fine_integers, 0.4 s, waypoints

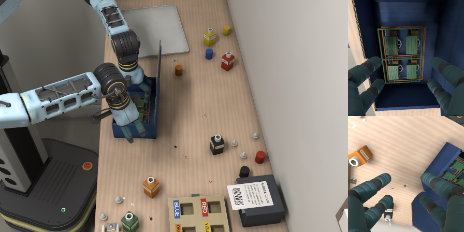R 532 -125 989, 12 14 -98, -70 71 2, 41, tips 18 -28 131, 19 29 132, -19 28 131, -19 -28 131. L 458 59 916, 5 1 -100, 96 27 5, 67, tips 19 42 131, 19 -42 131, -19 -41 131, -19 41 132. Base. Camera 869 -771 1903, -20 61 -77, 95 31 0
53185,-12497,98871,-11247,27468,1292,4076,1838,-2804,13083,1857,2892,13159,-1857,2826,13102,-1857,-2784,13097,45813,5870,91597,18727,24753,596,6686,1861,4150,13126,1857,-4156,13091,-1857,-4084,13128,-1857,4141,13161,0,0,0

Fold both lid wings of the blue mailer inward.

53700,-8963,102176,-18566,23798,2220,4108,1838,-2818,13084,1857,2856,13153,-1857,2790,13096,-1857,-2752,13101,43617,18108,102285,18310,24391,-2000,6680,1861,4134,13126,1857,-4166,13094,-1857,-4090,13133,-1857,4210,13156,-13,-18,0
